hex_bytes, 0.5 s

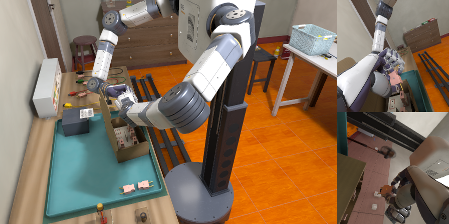R -162 632 907, 40 15 -90, 90 -23 36, 16, tips 15 25 124, 15 69 126, 6 43 74, -10 40 66, -22 39 59. L -154 631 888, 0 84 54, 44 49 -75, 21, tips 14 -23 124, 15 -71 125, 6 -45 63, -10 -43 56, -22 -42 51. Base. Camera 792, 1 59 81, 100 -1 0

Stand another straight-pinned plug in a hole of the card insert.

7FE7FB810800800800EB180384A8018027D67F8800800800800800800800800800800800800800800800F1F800800800800800800800800800800800800800800800800800800
